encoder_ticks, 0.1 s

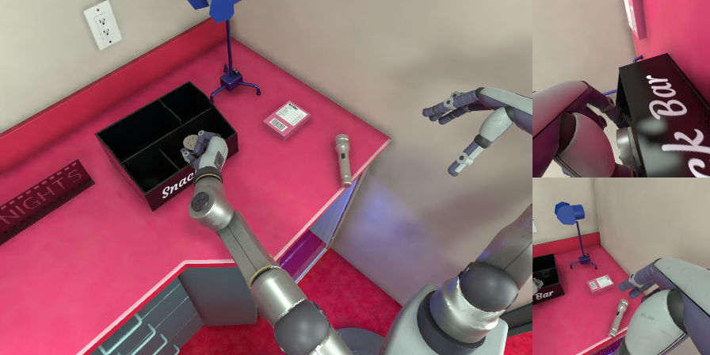R joints -74 -18 103 -56 109 123, 279 -242 377, 45 31 -84, 52 -85 -3, 106, tips 16 -12 136, 28 115 137, 6 116 138, -18 116 134. L joints -22 68 51 -83 -22 -13, 800 -162 109, 92 -22 -32, 18 97 -15, 19, tips 16 -20 137, 25 -79 138, 5 -32 80, -11 -28 70. Camera 364 262 851, 25 -49 -84, -87 -50 3
1210,1840,3219,1408,3291,3445,106,16,-12,136,28,115,137,6,116,138,-18,116,134,1793,2826,2627,1099,1797,1903,19,16,-20,137,25,-79,138,5,-32,80,-11,-28,70

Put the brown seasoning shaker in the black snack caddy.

1210,1839,3219,1408,3291,3445,106,16,-12,136,28,115,137,6,116,138,-18,116,134,1794,2825,2628,1098,1797,1904,4,18,-35,135,24,-64,135,5,-31,80,-11,-28,71
